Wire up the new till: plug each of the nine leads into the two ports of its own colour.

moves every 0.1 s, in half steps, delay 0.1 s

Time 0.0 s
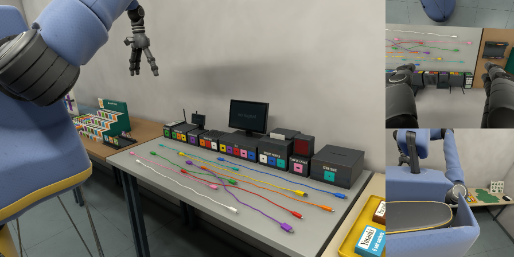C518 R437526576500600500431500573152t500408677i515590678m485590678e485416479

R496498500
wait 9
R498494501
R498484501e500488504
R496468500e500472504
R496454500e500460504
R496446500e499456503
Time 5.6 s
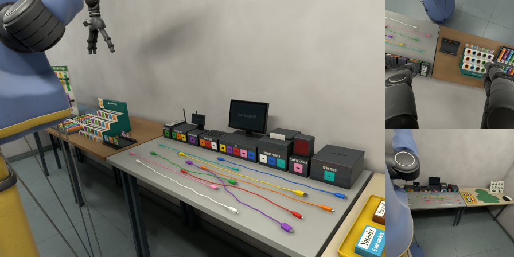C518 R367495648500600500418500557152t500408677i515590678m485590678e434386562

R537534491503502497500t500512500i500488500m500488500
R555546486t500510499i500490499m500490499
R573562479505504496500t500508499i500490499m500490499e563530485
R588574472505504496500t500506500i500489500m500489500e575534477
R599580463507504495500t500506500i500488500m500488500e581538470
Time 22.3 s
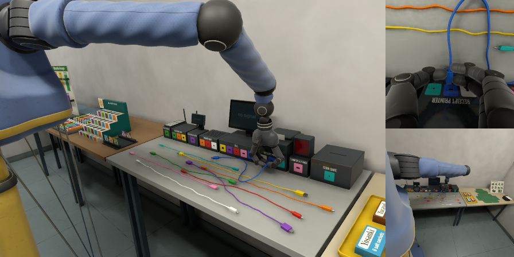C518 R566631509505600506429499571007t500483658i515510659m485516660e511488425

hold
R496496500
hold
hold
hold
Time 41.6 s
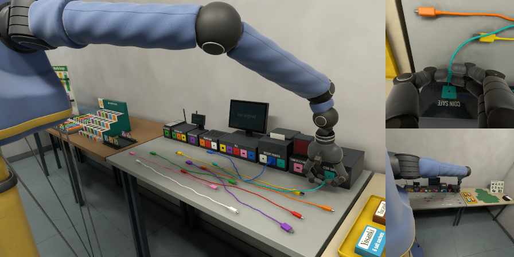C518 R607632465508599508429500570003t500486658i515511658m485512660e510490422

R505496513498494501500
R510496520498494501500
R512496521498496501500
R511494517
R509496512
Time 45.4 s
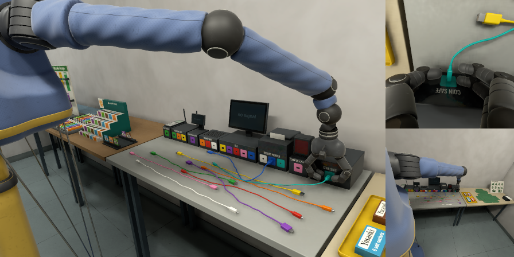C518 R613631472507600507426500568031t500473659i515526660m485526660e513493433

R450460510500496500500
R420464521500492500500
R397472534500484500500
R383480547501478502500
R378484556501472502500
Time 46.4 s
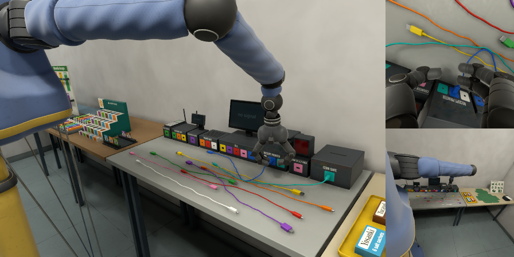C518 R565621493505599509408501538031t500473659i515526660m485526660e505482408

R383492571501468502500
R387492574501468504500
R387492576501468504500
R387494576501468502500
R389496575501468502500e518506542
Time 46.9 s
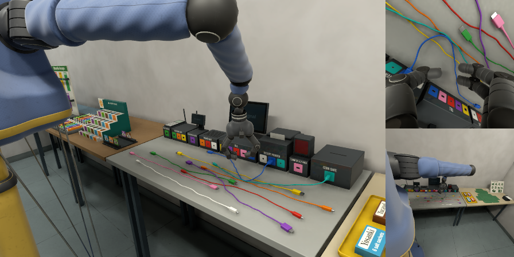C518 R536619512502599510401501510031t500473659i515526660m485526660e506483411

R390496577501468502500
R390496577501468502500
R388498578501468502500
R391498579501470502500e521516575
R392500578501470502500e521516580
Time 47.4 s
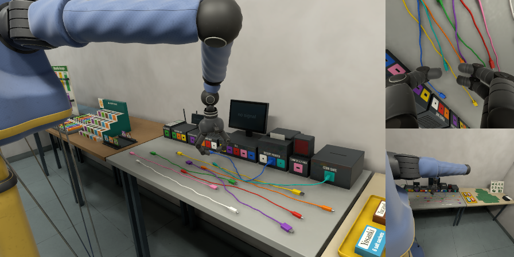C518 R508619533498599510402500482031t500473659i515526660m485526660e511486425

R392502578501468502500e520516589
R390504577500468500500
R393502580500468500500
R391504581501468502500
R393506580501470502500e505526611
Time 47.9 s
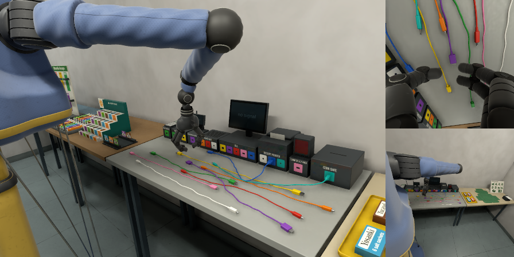C518 R480620553495599509411500455031t500473659i515526660m485526660e516491450

R391506579501470502500e501522617
R391506579500470500500e497522618
R394506577500472500500e489528619
R397508574500478500500e483530615
R407510566502486499500e480526601
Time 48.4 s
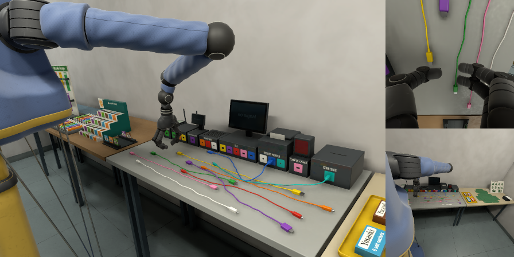C518 R453623574493599507426499433031t500473659i515526660m485526660e516498482

R418514556
R433518544501498502500
R445522535
R458520526
R470516517
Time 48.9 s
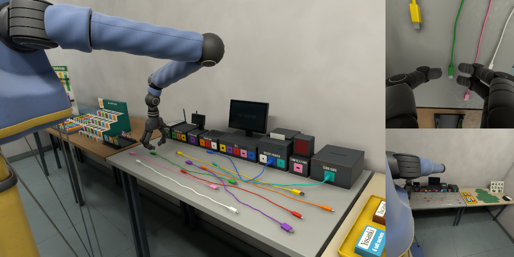C518 R435628587492599507429499430031t500473659i515526660m485526660e510505504

R481508511
hold
hold
R497498499
hold
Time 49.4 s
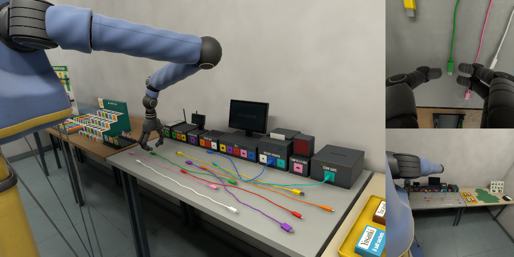C518 R432630589492599508429499430031t500473659i515526660m485526660e508508509

hold
R497504499t500503500i500497500m500497500
R499512496t500504498i500497499m500497499
R500524494501498497500t500502500i500498500m500498500
R500530496t500503499i500497499m500497499e499512496
R500532496t500500501i500499501m500500501
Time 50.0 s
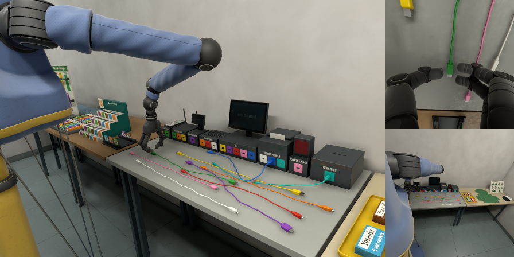C518 R432633588492599508429500430025t500476658i515524660m485523660e508509508

R499526498t500502499i500497499m500497499
R499518496t500499501i500501501m500501501
R497510499i500501500
hold
Rt500499500m500501500
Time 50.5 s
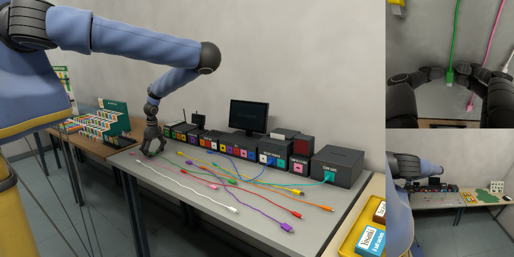C518 R433639588492599508429500429023t500476659i515522659m485522660e507512508

Ri500502502
hold
Rt500505500i500498502m500495500
Ri500496501
Rt500505500m500495500
Rt500503500i500496501m500495500
Rt500503500i500496501m500495500
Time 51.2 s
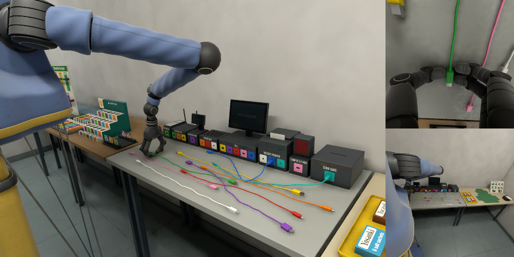C518 R433640588492599508429500429016t500480659i515519659m485519660e507512509

Rt500498500i500496501m500499500
Ri500496501
Ri500496501m500501499
Ri500496501
Ri500496501
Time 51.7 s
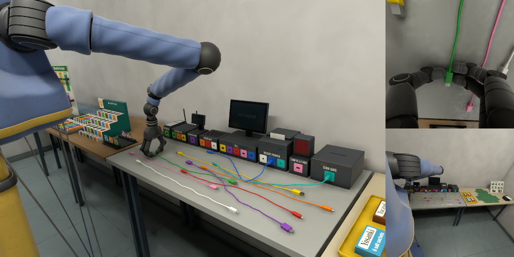C518 R433640588492599508429500429013t500479659i515513659m485517660e507512509

Ri500496501
Rt500505498i500499499m500498499
Rt500513494i500494496m500491496
Rt500519490i500488493m500485493
Rt500520489i500485492m500484492
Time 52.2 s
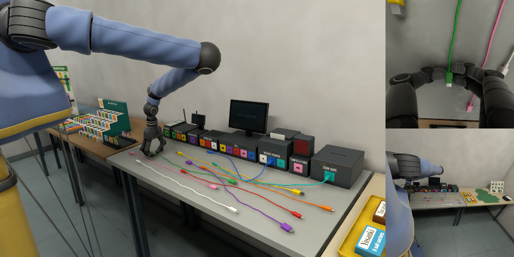C518 R433640588493599508429500429009t500482658i515510659m485516659e507512509

R497492499t500519488m500484492
R497482499t500519488m500483492
R496468506t500518489m500484492
R494458513500506500500t500515491i500488494m500487494
R491450527500518500500t500514492
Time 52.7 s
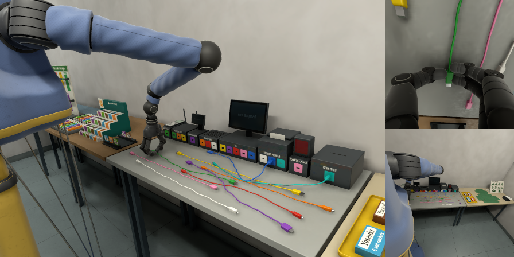C518 R433637588492599508429501429007t500483658i515509659m485515660e507511508

R486446542500532500500
R481450552500546500500t500516491e489482545
R476462556500556500500t500517489i500486492m500485492
R475476560500562500500t500519488i500484491m500483491
R478486561499564498500t500520487
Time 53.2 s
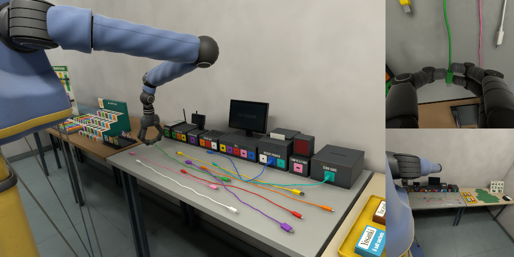C518 R429625599495599511411500455007t500483658i515510659m485515660e505507517

R482492562499564498500i500484491
R489496564500564500500m500483491e470504558
R496500563500564500500e472480564
R502500563501566497500e472480562
R510504562501564497500e471500549
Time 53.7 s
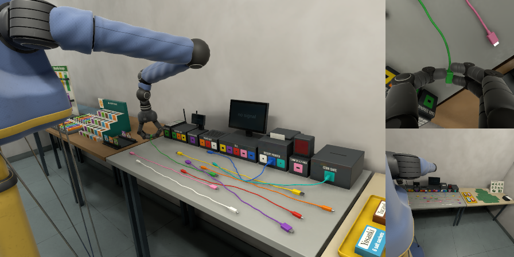C518 R426624615501599511401500511007t500483658i515509659m485515660e497507533

R516512560500564500500e471500547
R520520559500560500500e471488549
R521524556502552499500e470496545
R522526549502538499500
R522524541502526499500
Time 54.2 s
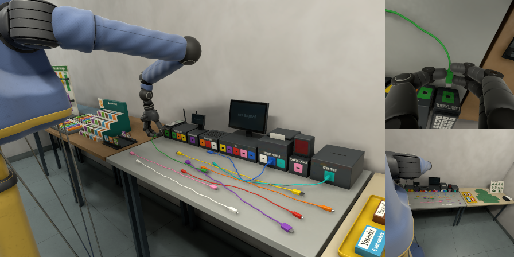C518 R431628631507599508421500561007t500483658i515509659m485515660e490505547

R517516530502514499500t500519488
R509508518501506497500
R503502508
Rt500516490i500487493m500486493
Rt500515491i500488494m500487494
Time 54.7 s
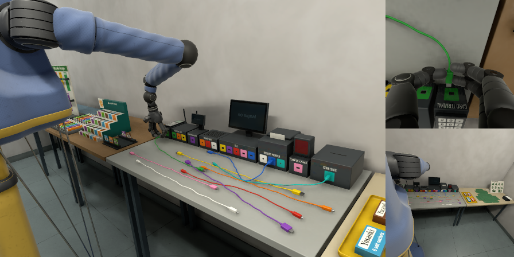C518 R435633638508599507430501571007t500483658i515509659m485515660e486508550

hold
R498498501501500502500
R499496509502500506500
R504494518502500510500
R509494524502500512500
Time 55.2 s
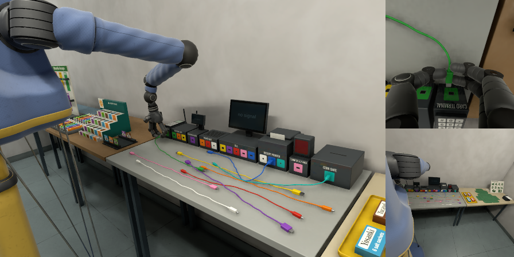C518 R436632639507599508430499571007t500483658i515509660m485515660e487509549

R512496526502502512500
R510496522503502508500
R510496515
R507496508
R504496505
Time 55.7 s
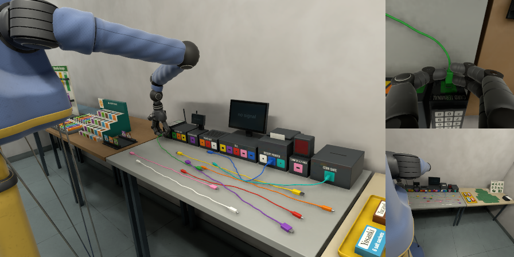C518 R439632645499600510431493572007t500483658i515509660m485515660e488509548

Rt500517490i500486493m500485493
Rt500519488i500485491m500484491
Rt500521487i500483490m500482490
hold
hold
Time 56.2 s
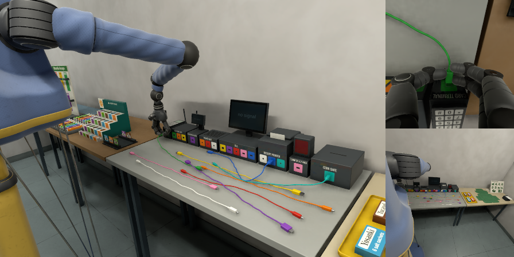C518 R439632645499600510431492572007t500483659i515509660m485515660e488509548

R504498505
R507498508
R508498510502500499500
R508496510
R511496513
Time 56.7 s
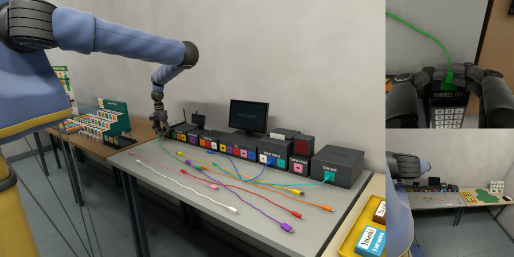C518 R440632646499599510430492571006t500483659i515509660m485515660e488510548

R514496514
R511496513498500501500
R507496508
R507496508501500497500
R507496508505500496500
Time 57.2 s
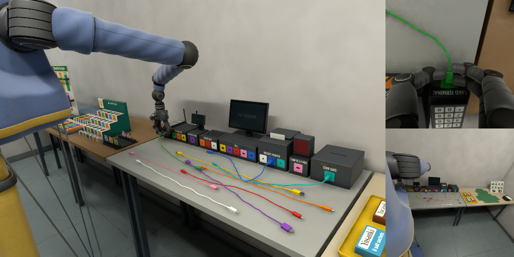C518 R441632647499599510430492571006t500483659i515509660m485515660e487509548

R505496507
R504496505500502500500
R501496502
R497496499498500501500
Re498496505
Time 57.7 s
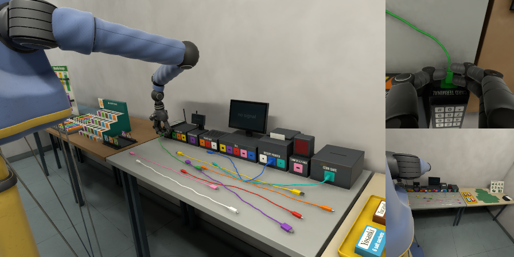C518 R441632647500599511430492571006t500483659i515509659m485515660e488510548

R497496499
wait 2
Rt500518488i500486492m500484491
Rt500508494i500497496m500494495
Rt500496499i500510500m500504499
Rt500492500i500514501m500508500
Rt500491500i500514501m500508500
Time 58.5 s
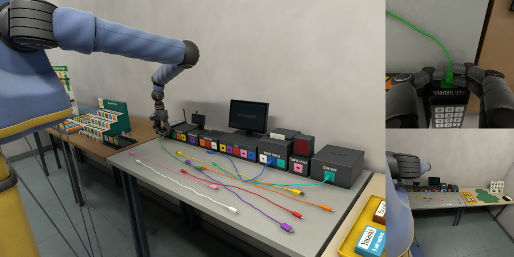C518 R441632647500599511430492571010t500482658i515511659m485517660e488509548

Rt500495501i500507501
Rm500502500
hold
R497490497t500501500m500499500
R496478495
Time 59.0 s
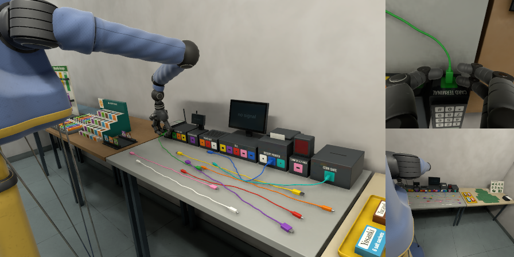C518 R441632647500599511430492571027t500474659i515524660m485524660e488509548

R493468481500506500500
R491462459499514498500
R496464431497528499500
R501470410497546499500e536496446
R509482397496560500500e539482445
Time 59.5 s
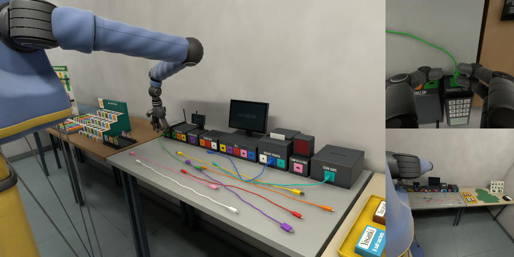C518 R440624636502599510441493581026t500475659i515524660m485523660e492506542

R515486392496566500500e538472447
R525488395496568500500e538462447
R531492395496570501500e538462441
R538494396494570502500e537474433
R543496397494568502500e534474432
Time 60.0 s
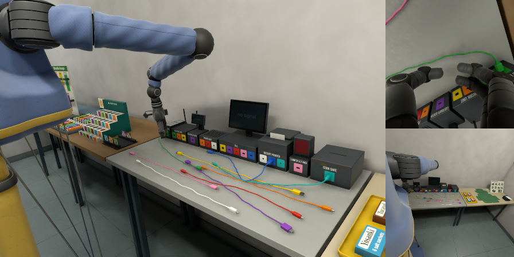C518 R446621609506600506497494600026t500475659i515524660m485523660e503499528

R546498400494568502500e535470427
R549500401496570501500e532480420
R549504403494570502500
R549506403497568503500
R550506405497566503500
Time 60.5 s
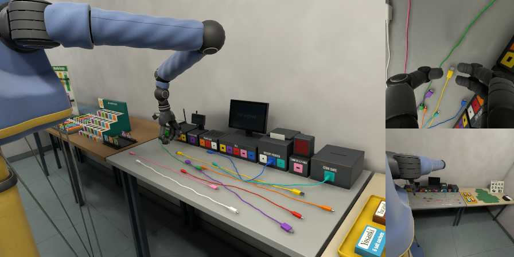C518 R459622583506600499556498583026t500475659i515524660m485523660e511494507

R550510405497562503500
R545514413498548501500
R535518423498528501500
R525518442500514500500
R515516460
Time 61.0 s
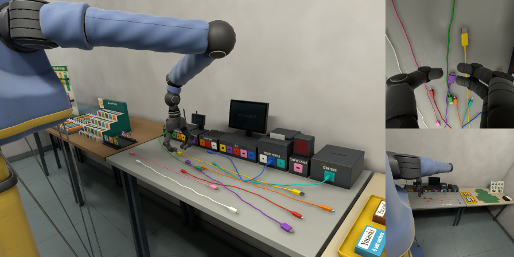C518 R471626560502600496585500553026t500475659i515524660m485523660e516496480

R508508480
R502500493
hold
hold
hold
R493506505500496500500t500502499i500498499m500499500
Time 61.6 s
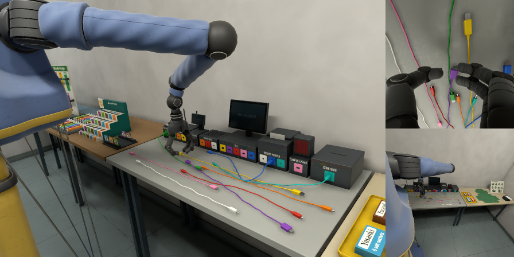C518 R473628556502600496586500552026t500475659i515524660m485523660e516497474

R488516509500492500500t500508496i500493497m500494498
R483530513500488500500t500502499i500498499m500499500
R480538514500486500500t500508497i500493498m500493498
R481538511501488502500t500499502i500500501m500499501
R490530508503492501500t500502500i500497500m500497500
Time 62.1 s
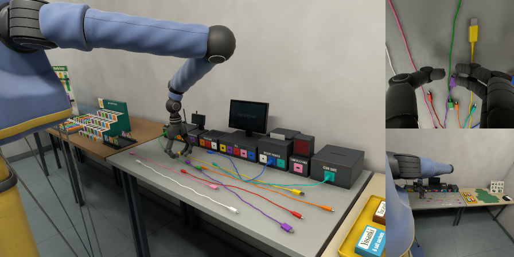C518 R470634558502600496581500558016t500481656i515519658m485520659e515501478

R494522502502496499500t500497503i500502502m500502502
R496512500
R496504500t500498501
hold
Rt500499500
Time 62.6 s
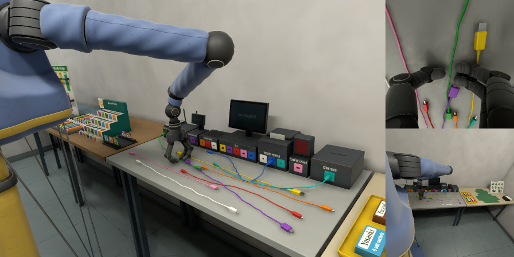C518 R469640560502600497579500561016t500480659i515518659m485519660e515504480

hold
Ri500502501
hold
Rt500502500i500500501m500498499
Rt500505500i500496501m500495500
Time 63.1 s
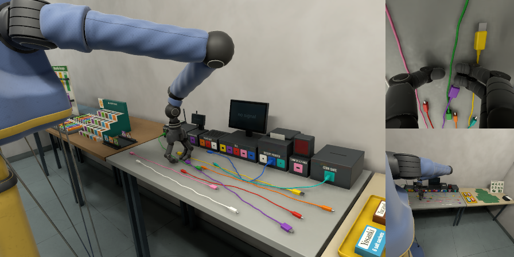C518 R469640560502600497579500561017t500479658i515519659m485519660e515504479

hold
Rt500504500i500496500m500495500
R497500499t500503500i500496500m500495500
Rt500503500i500496501m500495500
Rt500503500i500496501m500495500
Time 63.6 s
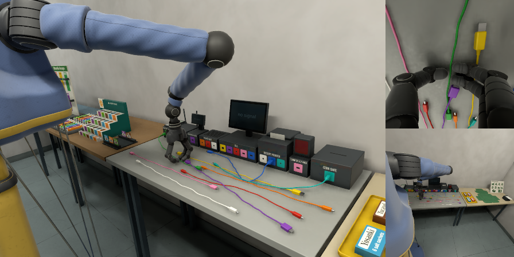C518 R469640560502600497579500561006t500485658i515514659m485513660e515505479

Rt500504500i500496501m500495500
Rt500504500i500496501
Rt500504500i500496501m500495500
Rt500504500i500496500m500495499
Rt500504500i500495500m500496499
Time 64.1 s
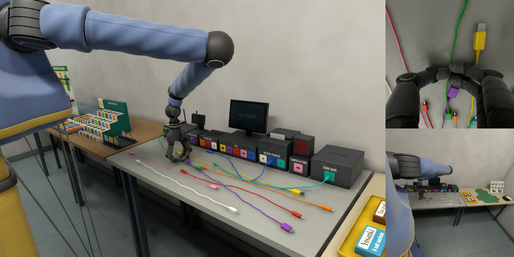C518 R469640560502600497579500561000t500490659i515508660m485507661e515504479

Rt500499500i500495500
Rt500502498i500498499
Rt500506496i500496497m500494496
Rt500510494i500494496m500492495
hold
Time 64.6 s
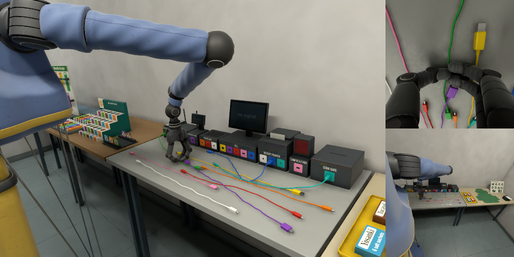C518 R469640560502600497579500561000t500491658i515506659m485505660e515504479

R497496499
R497492499e501494502
R492482503e503486503
R488472507
R475468513
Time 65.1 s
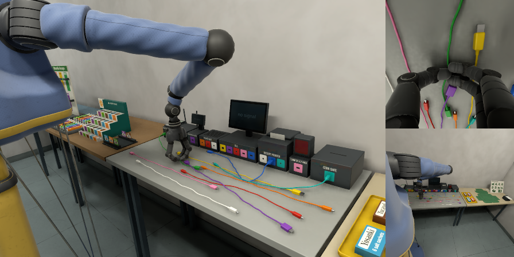C518 R469638560502600497579500561000t500491659i515506660m485505660e515503480

R463472520500498500500
R451478529500494500500
R442484534498490501500
R437490538498486501500e488506566
R436494541500484500500
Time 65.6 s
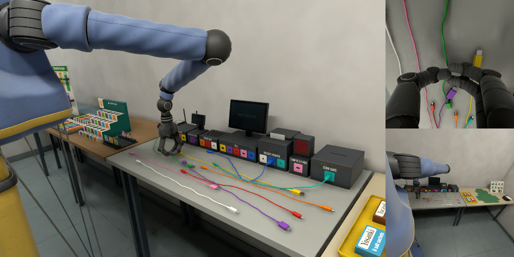C518 R458633567502600497576501565000t500492658i515506659m485505660e514503489

R434496541500484500500
R433498538500484500500
R435498537500482500500
R437498538500484500500e477508566
R444504533500488500500
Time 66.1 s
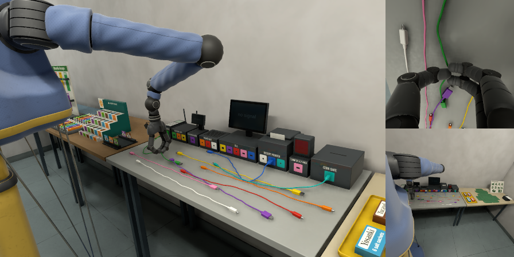C518 R441632577502600497565501576000t500492658i515506659m485505660e509506507

R455514527500492500500
R468524516500494500500
R477526513
R484524508
R489516504
